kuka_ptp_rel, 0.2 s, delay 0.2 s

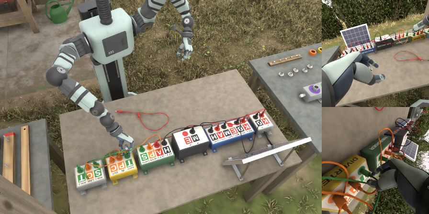R joints 114 34 37 89 16 8 -119, 649 -238 97, 56 -42 -72, 39 89 -22, 7, tips 13 26 104, 14 53 105, 5 37 59, -9 35 53. L joints 157 12 -64 137 -70 -18 -27, 352 292 236, -1 -57 -82, -100 1 0, 14, tips 13 -21 104, 13 -58 105, 5 -37 62, -8 -34 56. Torso joints 712. Base. Camera 1195 -384 1238, -49 32 -81, 54 84 0

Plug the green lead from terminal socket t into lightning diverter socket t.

R: PTP_REL {A1 4.67, A2 1.68, A3 1.14, A4 4.43, A5 6.04, A6 -1.00, A7 6.70}
R: GRIP(15.2)
R: SET_index({index_x 0.3, index_y -3.9, index_z 0.0})
L: PTP_REL {A1 -3.44, A2 -3.01, A3 7.31, A4 2.25, A5 -0.78, A6 4.60, A7 -0.95}
L: GRIP(14.3)
